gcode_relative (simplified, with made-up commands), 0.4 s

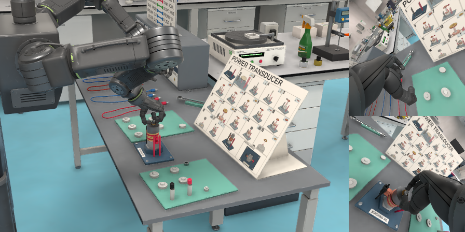R 424 -37 110, 5 1 -100, 100 -1 5, 6, tips 15 25 90, 15 51 92, 5 37 56, -8 35 51, -18 34 46. L 523 178 183, 0 0 -100, -93 -36 1, 32, tips 12 -9 91, 13 -70 91, 6 -37 62, -8 -34 55, -18 -33 50. Base. Camera 9 -1325 753, 32 85 -41, 94 -35 2

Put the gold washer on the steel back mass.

T1 G91 G1 X-0.2 Y-0.4 Z1.5 A0.0 B0.0 C0.0 S3.4
T1 M100 (thumb) -0.1 -2.4 1.4
T1 M100 (index) -0.3 1.7 0.9
T2 G91 G1 X0.0 Y0.0 Z0.0 A0.0 B0.0 C0.0 S32.4
